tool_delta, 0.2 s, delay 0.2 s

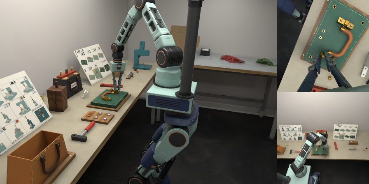R -127 561 1573, -1 100 -1, -90 -1 -44, 16. Base. Camera 638, 1 35 94, 100 -4 0

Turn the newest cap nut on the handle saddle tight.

R501499502501500589497 B500500500
